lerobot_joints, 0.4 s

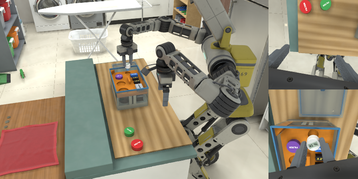R joints 102 19 -92 67 -81 96 105, 536 -98 172, 0 0 -100, -84 -55 0, 30. L joints 135 73 -106 117 -65 108 -125, 330 318 250, 0 0 -100, 16 -99 0, 110. Torso joints 314. Base. Camera 362 1186 871, 9 -82 -56, -100 -9 -2
{"right_j1.pos": 101.8, "right_j2.pos": 19.0, "right_j3.pos": -91.9, "right_j4.pos": 67.5, "right_j5.pos": -80.5, "right_j6.pos": 96.0, "right_j7.pos": 105.5, "right_grip.pos": 27, "left_j1.pos": 135.4, "left_j2.pos": 72.5, "left_j3.pos": -106.1, "left_j4.pos": 116.6, "left_j5.pos": -65.5, "left_j6.pos": 108.4, "left_j7.pos": -124.6, "left_grip.pos": 100, "t1.pos": 314.4, "forward.pos": 0.0, "left.pos": 0.0, "turn_left.pos": 0.0}

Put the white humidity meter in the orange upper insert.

{"right_j1.pos": 98.9, "right_j2.pos": 19.7, "right_j3.pos": -93.1, "right_j4.pos": 69.2, "right_j5.pos": -82.2, "right_j6.pos": 92.9, "right_j7.pos": 106.2, "right_grip.pos": 16, "left_j1.pos": 135.4, "left_j2.pos": 72.6, "left_j3.pos": -106.1, "left_j4.pos": 116.6, "left_j5.pos": -65.5, "left_j6.pos": 108.4, "left_j7.pos": -124.6, "left_grip.pos": 100, "t1.pos": 314.4, "forward.pos": 0.0, "left.pos": 0.0, "turn_left.pos": 0.0}
